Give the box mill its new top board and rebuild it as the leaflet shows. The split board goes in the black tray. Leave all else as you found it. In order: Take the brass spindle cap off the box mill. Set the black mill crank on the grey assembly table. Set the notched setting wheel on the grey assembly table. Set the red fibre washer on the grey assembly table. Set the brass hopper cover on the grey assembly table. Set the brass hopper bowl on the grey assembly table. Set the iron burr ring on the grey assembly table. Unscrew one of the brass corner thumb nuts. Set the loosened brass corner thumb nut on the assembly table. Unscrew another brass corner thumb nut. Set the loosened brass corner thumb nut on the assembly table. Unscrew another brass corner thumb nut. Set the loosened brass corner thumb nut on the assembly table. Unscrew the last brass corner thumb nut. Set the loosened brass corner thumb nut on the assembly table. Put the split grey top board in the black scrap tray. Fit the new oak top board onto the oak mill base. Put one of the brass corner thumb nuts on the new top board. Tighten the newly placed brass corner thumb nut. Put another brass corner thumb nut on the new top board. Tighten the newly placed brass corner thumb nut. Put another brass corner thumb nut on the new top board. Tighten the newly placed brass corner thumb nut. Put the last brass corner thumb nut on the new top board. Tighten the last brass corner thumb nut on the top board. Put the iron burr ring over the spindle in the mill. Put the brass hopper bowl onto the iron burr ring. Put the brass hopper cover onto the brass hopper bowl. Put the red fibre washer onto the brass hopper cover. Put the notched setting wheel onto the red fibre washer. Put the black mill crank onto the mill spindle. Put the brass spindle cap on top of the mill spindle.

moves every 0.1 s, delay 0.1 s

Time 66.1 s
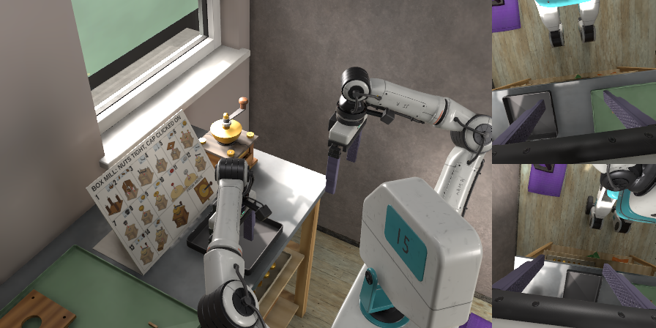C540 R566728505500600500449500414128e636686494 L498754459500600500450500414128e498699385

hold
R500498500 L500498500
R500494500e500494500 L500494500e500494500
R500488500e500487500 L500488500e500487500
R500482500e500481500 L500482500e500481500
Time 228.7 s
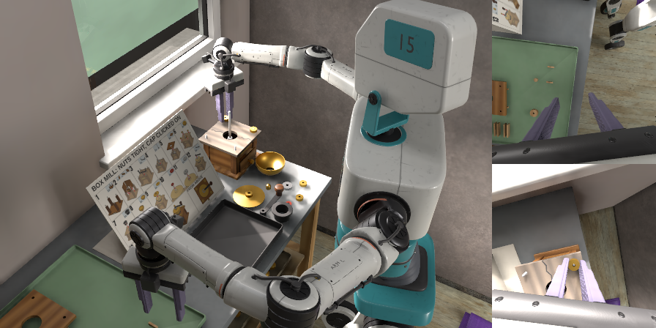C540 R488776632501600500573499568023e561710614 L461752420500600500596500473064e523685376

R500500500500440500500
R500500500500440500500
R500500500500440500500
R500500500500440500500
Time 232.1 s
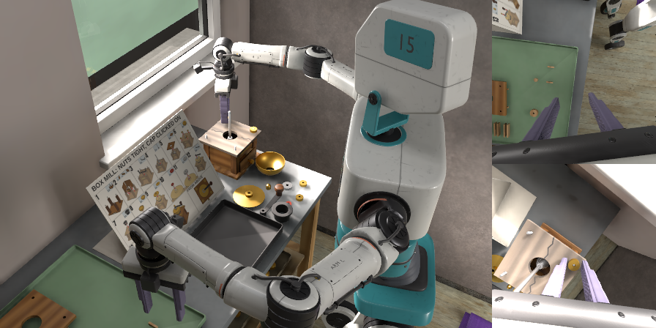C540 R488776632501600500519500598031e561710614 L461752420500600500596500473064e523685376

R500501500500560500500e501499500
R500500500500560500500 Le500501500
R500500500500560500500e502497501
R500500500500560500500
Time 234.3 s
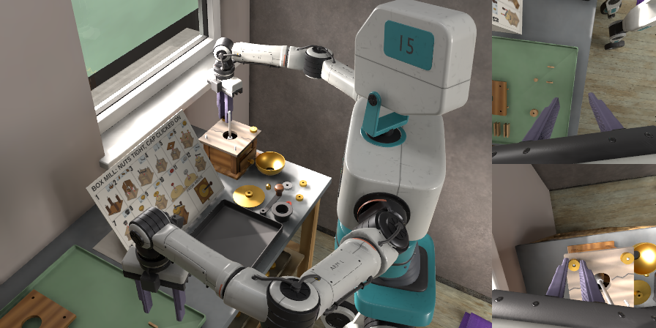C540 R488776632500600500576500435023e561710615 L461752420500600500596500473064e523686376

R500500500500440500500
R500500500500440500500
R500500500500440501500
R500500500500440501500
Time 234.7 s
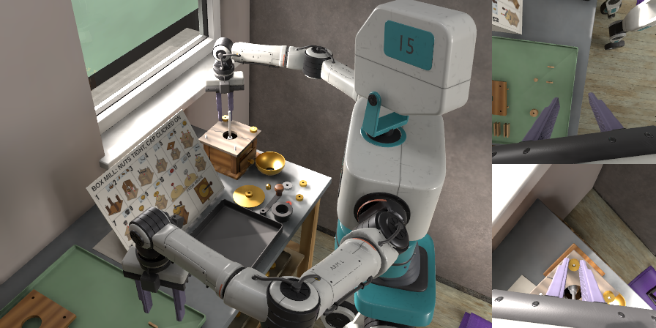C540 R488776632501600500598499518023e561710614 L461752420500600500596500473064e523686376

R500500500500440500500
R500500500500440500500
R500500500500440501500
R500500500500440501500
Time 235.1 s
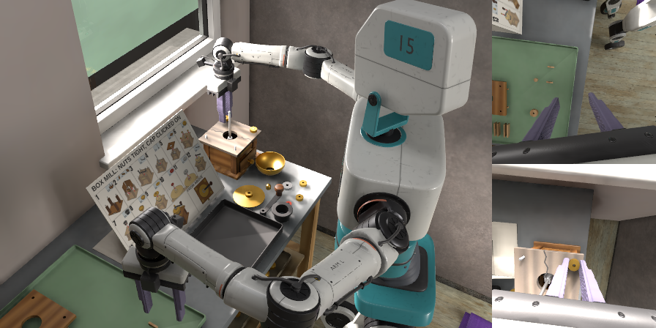C540 R488776632501600500547500588023e561710614 L461752420500600500596500473064e523686376

R500500500500440500500
R500500500500439500500
R500500500500439500500
R500500500500440500500
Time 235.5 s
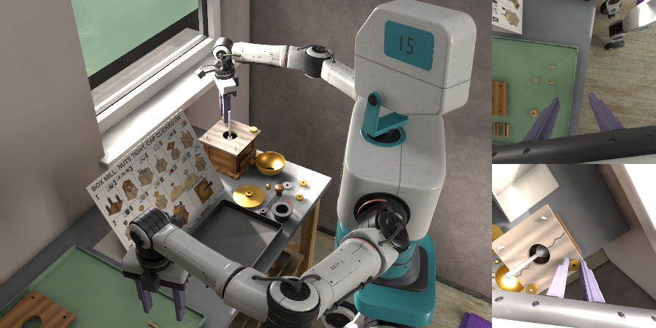C540 R488776632500600500460500592023e561710615 L461752420500600500596500473064e523686376

R500500500500440500500
R500500500500440500500
R500499500500440500500
R500499500500440500500
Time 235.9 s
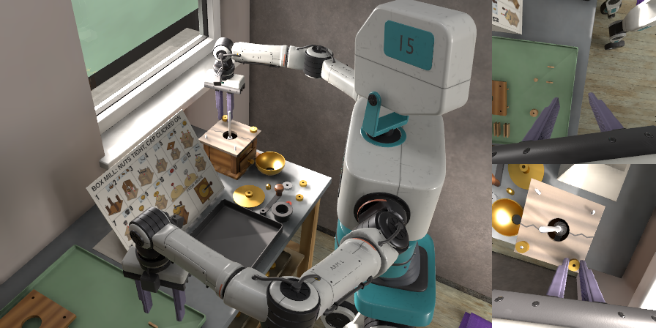C540 R488776632500600500403500525023e561710615 L461752420500600500596500473064e523686376

R500500500500440500500e499497500
R500500500500440500500
R500500500500444500500
R500500500500465500500
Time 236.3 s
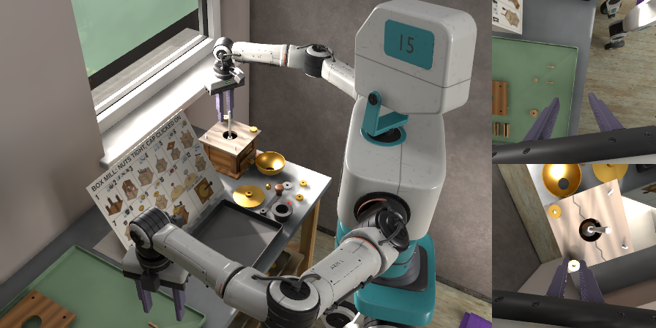C540 R488776632500600500420500440023e561709615 L461752420500600500596500473064e523685376

hold
R500500499500498500500
hold
R500500500
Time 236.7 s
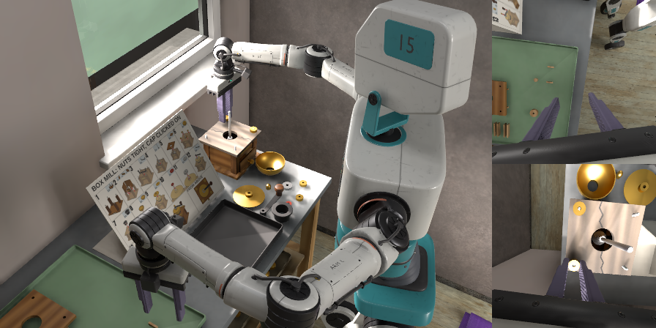C540 R488776632500600500442500418023e561709615 L461752420500600500596500473064e523686376

R500499500
R500495500
R500491500
R500490500
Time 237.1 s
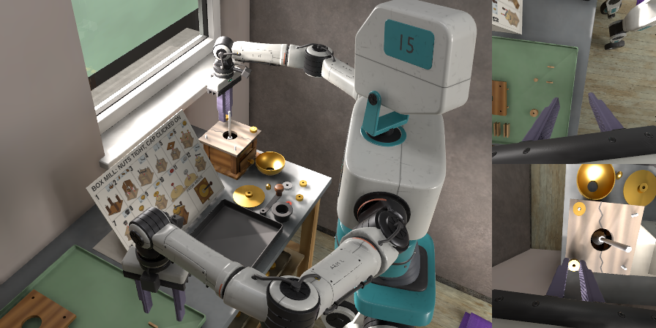C540 R488775632500600500442500418023e561709615 L461752420500600500596500473064e523686376

R500490500
hold
R500498500
hold
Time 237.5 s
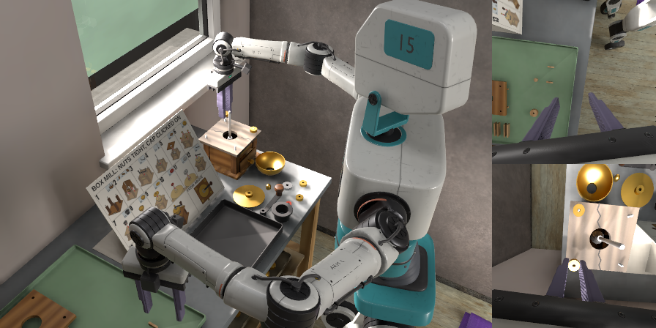C540 R488771632500600500442500418023e561707615 L461752420500600500596500473064e523686376

hold
R514498491500512500500
R529496481500525500500
R540495475500532500500
R545495472499536500500
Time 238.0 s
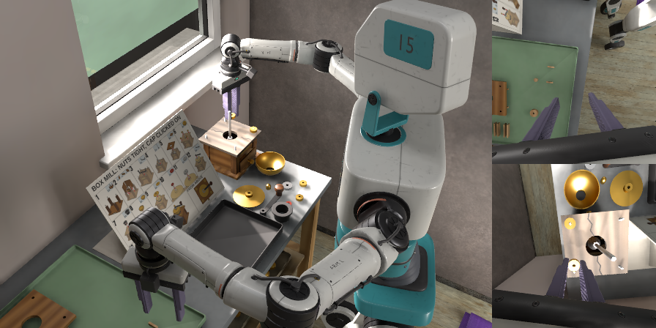C540 R494771628500600501429500430023e569707619 L461752420500600500596500473064e523686376

R547495471499538500500
R547494471498538499500
R547494470498538499500
R547495470499539499500
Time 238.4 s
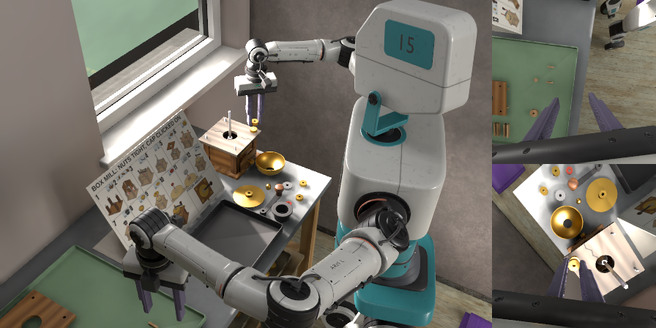C540 R516768614499600501401499484023e588707625 L461752420500600500596500473064e523686376

R547497471499540499500
R546500471499542499500
R543510473499546499500
R539522475499550499500
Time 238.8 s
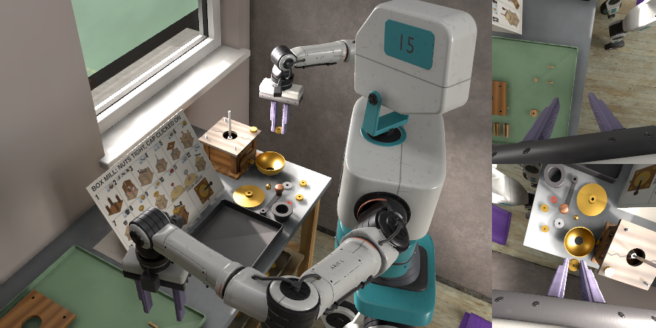C540 R535768601499600501410499544023e604707627 L461752420500600500596500473064e523686376

R530536481499551500500
R519545488499549500500
R509551494499545500500
R503552498500540500500
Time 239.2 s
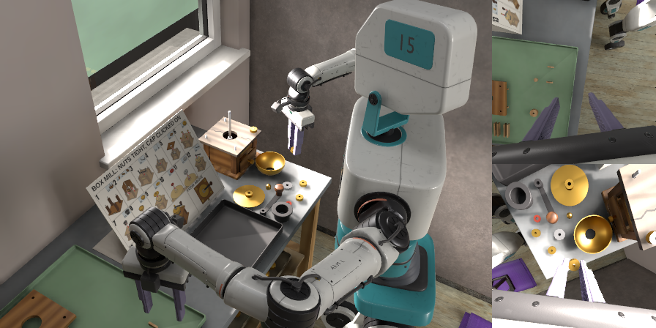C540 R547784594500600500463500593023e614707626 L462752420500600500596500473064e523686376

R501544499500532500500
R500534500500524501500
R500524500500514501500
R500516500500505500515e494501501
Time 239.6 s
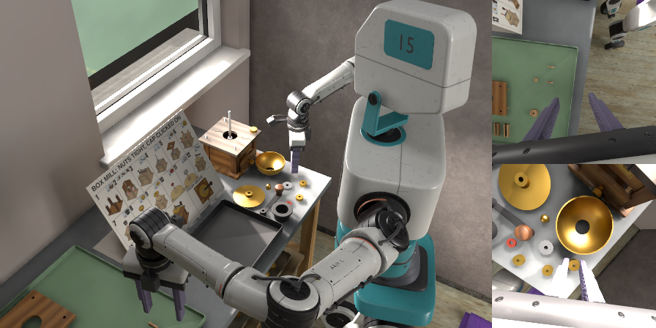C540 R547802594500600500506500600023e611711626 L461752420500600500596500473064e523686376

R500508500e495498501
hold
hold
hold
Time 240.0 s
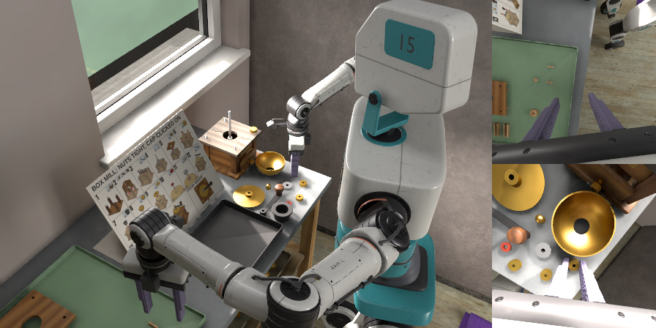C540 R547805594500600500508500600033e609711626 L462752419500600500596500473064e523685376

hold
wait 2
R500482500500512500500
R500462500500525500500
R500450500500533500500
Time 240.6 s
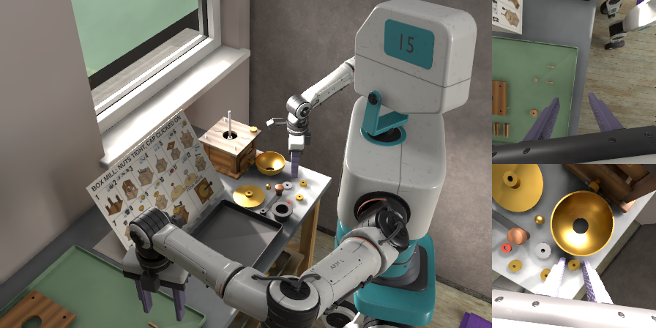C540 R547802594500600500514500599038e610710626 L461752420500600500596500473064e523685376

R500447499500537500500
R498445499500541500500
R494445499500543499500
R483451496500548499500
